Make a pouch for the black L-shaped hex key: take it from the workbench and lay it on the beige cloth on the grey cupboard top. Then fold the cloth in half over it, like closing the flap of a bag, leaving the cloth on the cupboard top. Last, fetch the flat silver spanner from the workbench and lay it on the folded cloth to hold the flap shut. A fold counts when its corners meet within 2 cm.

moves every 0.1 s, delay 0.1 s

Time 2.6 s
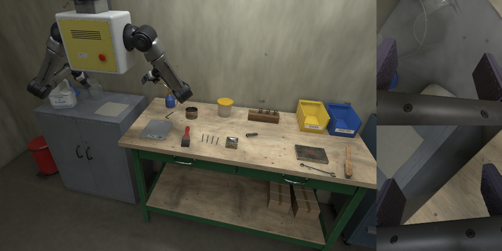C533 R424667648443572539574523564094e490647560 L303674669528581552536541416094e276642565

hold
L504501498499499500500
L510503496498498499500
L521508492497495499500
L531512487495492498500
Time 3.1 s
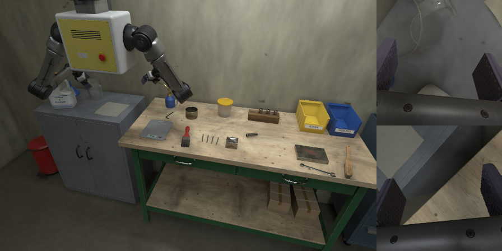C533 R424667649443572539574523564094e489647560 L307676668527582551539539416094e279644564

L540513483494490497500
L544511482493490496500
L546508481493489496500
L546505481494489496500e540515489
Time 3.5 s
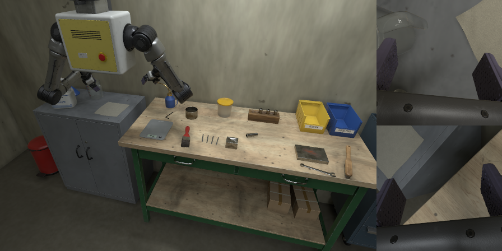C533 R424667649443572539574523564094e490647560 L324680660524585547553529420094e295652560

L547504481494489496500e541512489
L546504481494489495500e543510489
L545503482494489494500e544508488
L543503482494490495500e543506487
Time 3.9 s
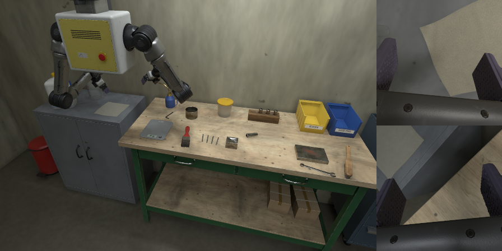C533 R424667649443572539574523564094e489647560 L343682652523587543567518428094e312656555

L536502485496492496500e536503489
L526502490497494497500e525501491
L513502494498497498500e513500495
L505501498e505500498
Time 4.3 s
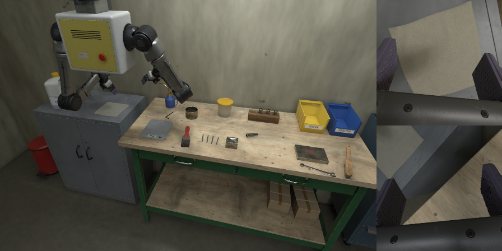C533 R424667648443572539574523564094e489647560 L355683648523588541574512434094e324657551

hold
hold
hold
B500503496
B500512486
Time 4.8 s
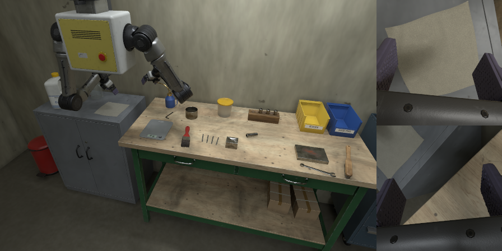C533 R424667648443572539574523563094e489647560 L355683648523588541574511433094e324657551

B500525473
B499538459
B498548447
B496556438
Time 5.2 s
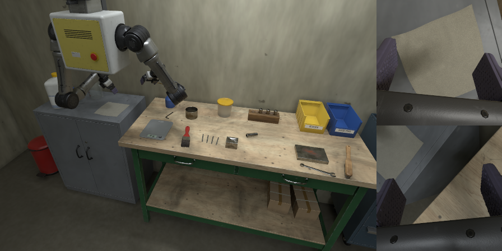C533 R422667647447572544579523557094e481647555 L353683653527588538568511427094e316657557

B493563432
B489566428
B485566427
B483563429
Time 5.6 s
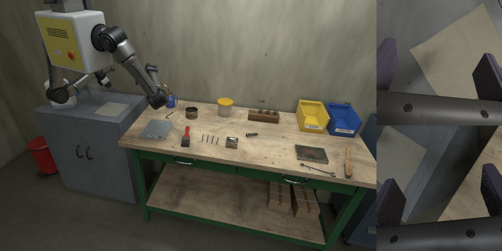C533 R412667642458572555590523538094e447647537 L346683663534588532550511414094e287657580

B481557435
B481548442
B483538453
B486528465
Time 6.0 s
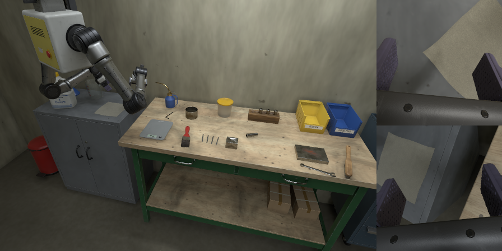C533 R404667635467572561594523523094e425647528 L342683666539589526535511407094e273657593

B491517479
hold
hold
hold
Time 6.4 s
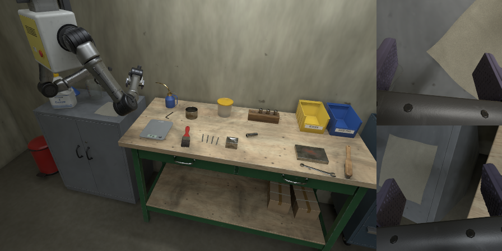C533 R402667633471572562596523518094e414647524 L341683667540588524531511405094e266657599

hold
hold
hold
R508502498499503499497
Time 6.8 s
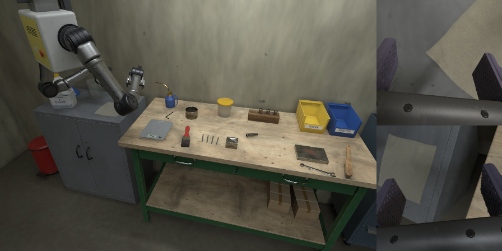C533 R402667633470572562596523518094e414647524 L341683667540588524531511406094e266657598

R517505497499506498500
R531510494498511497500
R543513492497515496500
R551516491496518495483
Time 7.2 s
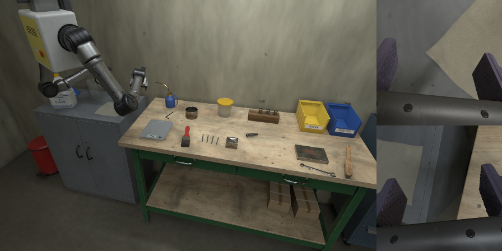C533 R413670631482575564598520504091e415646521 L341683667540588524531511405094e266657599

R554517490495520494474
R554517489495520494500
R554516489495519495484
R553518489494519495500
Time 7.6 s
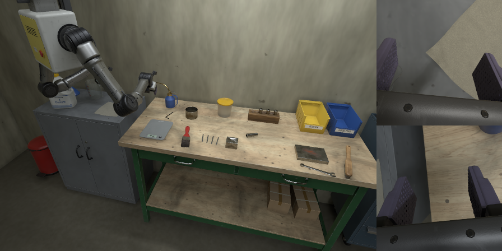C533 R436678626505580560596512475058e415646519 L341683667540588524531511405094e266657599

R550521490494518495500
R543529491495515496500
R536536492496513497500
R529541493496511498500
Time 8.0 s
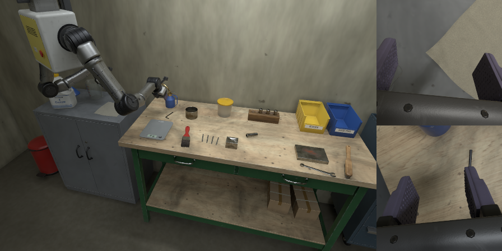C533 R455689622522583550589504454058e415647523 L341683667540588524531511405094e266657598

R524542495497509498497
R518533496498507498500
R511521497498504498500
R505510499499502499500
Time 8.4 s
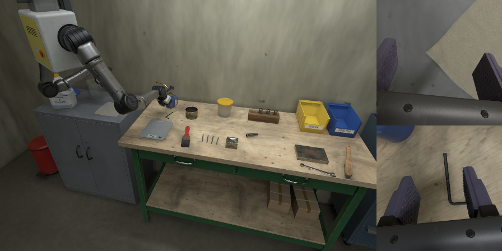C533 R463703620529585545583500445055e413648528 L341683667540588524531511406094e266657598

R501504500
hold
hold
hold
hold
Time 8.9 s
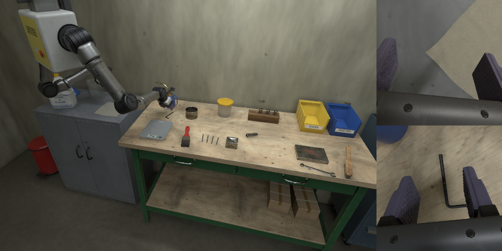C533 R463704620530585544583500444055e413648528 L341683667540588524531511405094e266657599

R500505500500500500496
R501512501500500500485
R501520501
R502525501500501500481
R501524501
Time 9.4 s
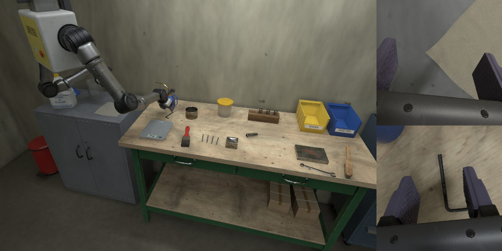C533 R463710620530585544583500444053e412649531 L341683667540588524531511406094e266657599

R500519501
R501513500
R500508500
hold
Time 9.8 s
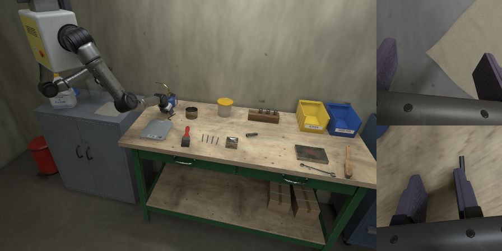C533 R464716621531584544583499444036e411649534 L341683667540588524531511406094e266657598

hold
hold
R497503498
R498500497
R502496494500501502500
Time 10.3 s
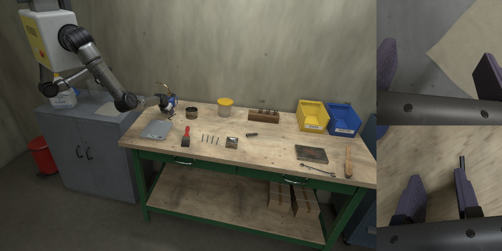C533 R464716621531584544583499444036e411649534 L341683667540588524531511405094e266657598

R507493492500502501500
R512495490500503500500
R513501488500503500500
R510506490
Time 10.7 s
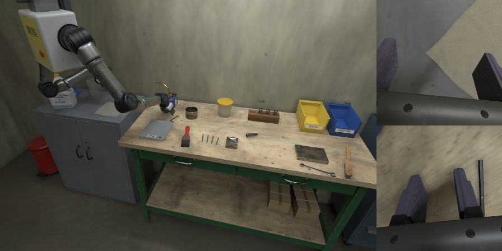C533 R467714617532585543581500441036e413648531 L341683667540588524531511405094e266657599

R505507495500501500500
R501507499
R500505500
hold
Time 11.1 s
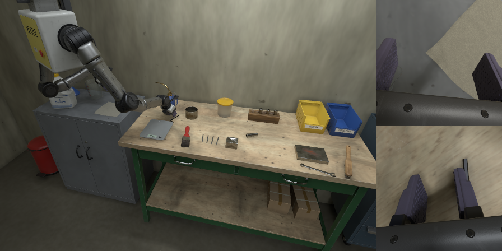C533 R469717615532585542580500440036e413648532 L341683667540588524531511405094e266657599

R500502500
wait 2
R500500500
R500497500
R500492500
R501489499
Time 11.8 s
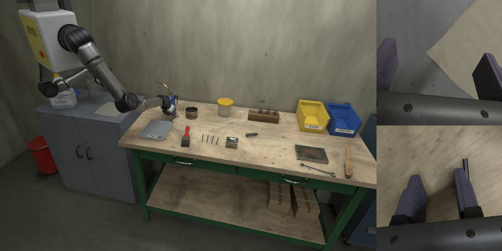C533 R469715615532585542580500440036e413648531 L341683667540588524531511405094e266657599

R504490495
R507494491500501500500
R509500486
R510505484500501500500
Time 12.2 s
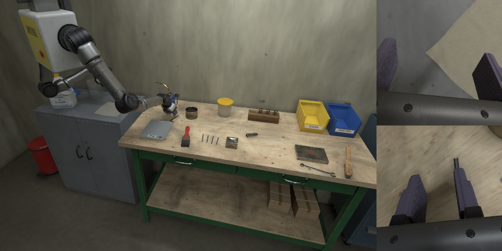C533 R472713612532585542580500439036e415647528 L341683667540588524531511405094e266657599

R508509486500501500500
R505509492
R502508497
R501505500
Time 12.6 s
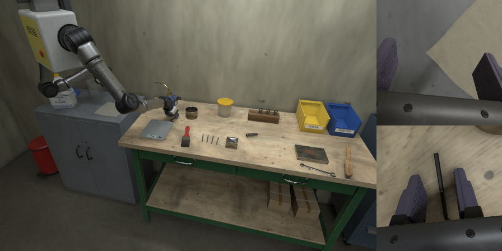C533 R474716608533585542579500439036e415647527 L341683667540588524531511405094e266657599

R500503500
hold
hold
R500501500500500500465
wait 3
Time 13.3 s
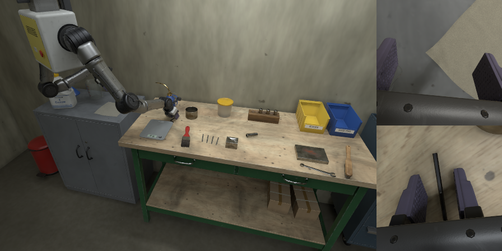C533 R474717608533585542579500439032e415647527 L341683667540588524531511405094e266657599

hold
hold
hold
hold
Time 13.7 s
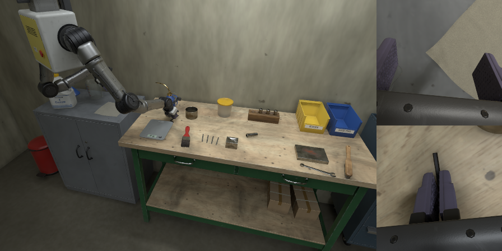C533 R474717608533585542579500439005e415647527 L341683667540588524531511405094e266657599

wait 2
R500498500
R500493500
R500484500
R498475501
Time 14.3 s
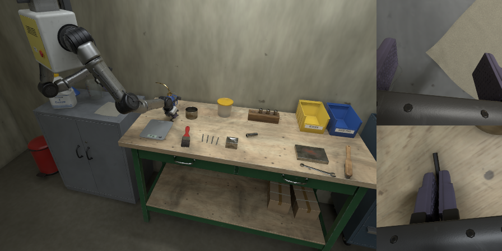C533 R474714608533585542579500439005e415647525 L341683667540588524531511405094e266657599

R491473503500497500500
R481478507500493500500 L499499500500499500500
R469487512500488500500 L498498499
R459495516500485500500 L497498499499498500500e505499492
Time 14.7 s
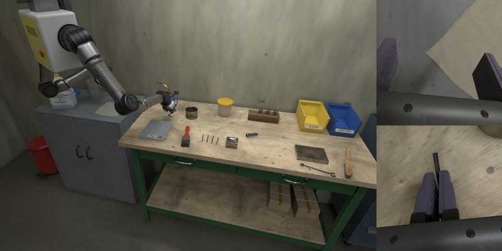C533 R469705610530585544583500444005e416646521 L341683667540588524531511406094e266657598

R453500518500483500500 L497499499e509499488
R452500518501483501500 L498499499500498500500e511499487
R452500518500482501500 L498499499500498500500e508499490
R451500518500482500500 L497499499499498500500
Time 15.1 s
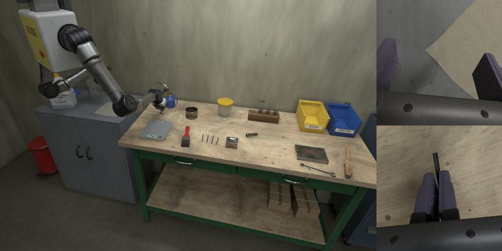C533 R447705618517585550595500468005e413647520 L340682666540589524534510407094e270656594

R451500519500482500500 L497500499499498500500
R451500518500483501500 L497500499
R453500517500483501500 L498500499500498500500
R455500516500483500500 L498500499500498500500
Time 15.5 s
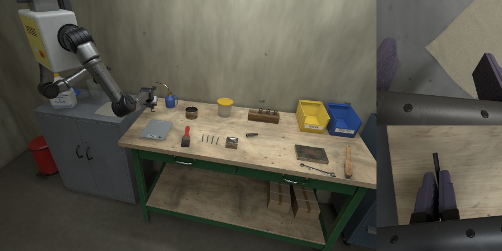C533 R427705626504585553600500493005e411649522 L339682666539589525536510407094e270656592

R462500514500486500500 L498500499499498500500
R473499510500490500500
R485500506500494500500 L499499500
R494500502
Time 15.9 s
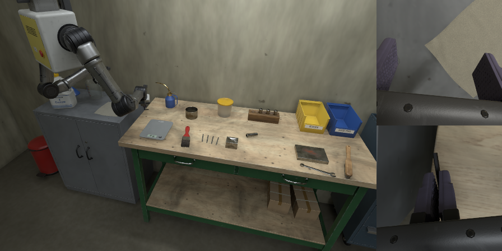C533 R415704630496585553600500509005e410650526 L338682666539589525538509408094e270656591

hold
hold
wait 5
R493501502500497500500 L498501496500501499497
R484501505500494500500 L496502490500502499488
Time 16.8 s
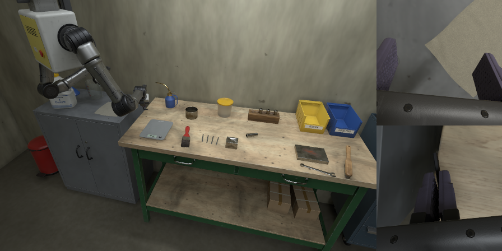C533 R414705630495585553600500510005e410650526 L338682666539589525538509408094e270655591

R470502511500489500500 L492504482499504500500
R458502515500485500500 L490505475498506500479
R451502518500482500500 L487506471498507500500e476489484
R448502518500481501500 L486507469498507500486e473488484
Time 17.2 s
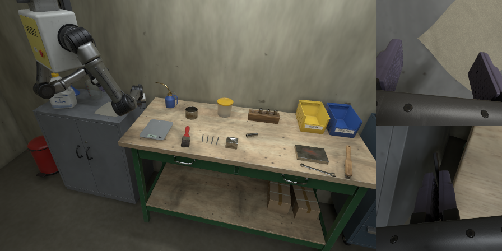C533 R401705635486585551596500527005e408651532 L335683657541589520532507405074e263652585

R448503518500481501500 L486507470498508500500
R448502518500481500500 L487507469497508500489
R447502518500481500500 L487507469498507500500
R447503518500481500500 L486508469498507500493
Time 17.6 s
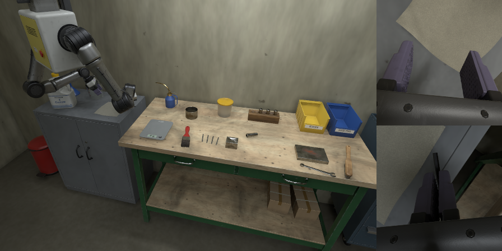C533 R379706643473585545585500552005e403652544 L329686644542590513521504402054e253646577

R448505517500481500500 L486513469498508500500
R450507517500481500500 L486518471498508500500e476483492
R456511515500483500500 L488523473498507500500e479486495
R464513513500486500500 L490523478498505500500e485490497
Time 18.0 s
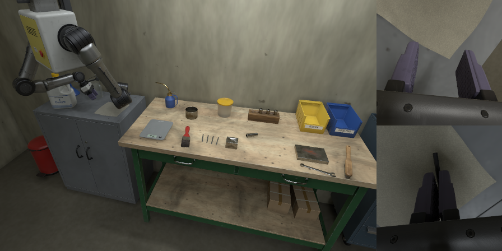C533 R358709650461585536568500573005e396652558 L323692632543590506511502401048e243639573

R477515507500492501500 L494517486498503500500
R489514504500496500500 L498508493
R497511500 L500503498
R500506500 L500501499
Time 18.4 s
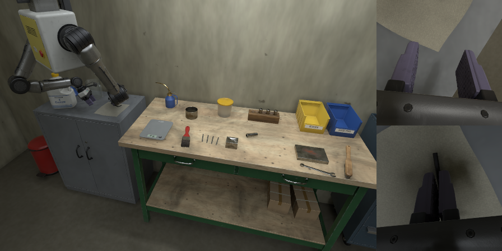C533 R349715653457585532560500580005e392652564 L321698627543590503507500400048e241638573

R500503500
hold
hold
hold
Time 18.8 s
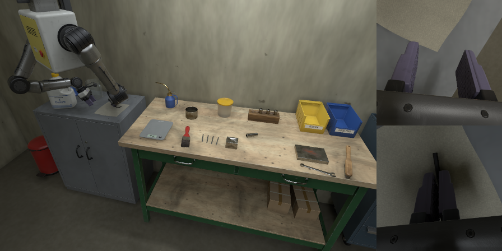C533 R349716653458585532560500580005e391652564 L321698627543590503507500400048e241638573

R500500500500500500515
hold
hold
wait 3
R500497500500500500503
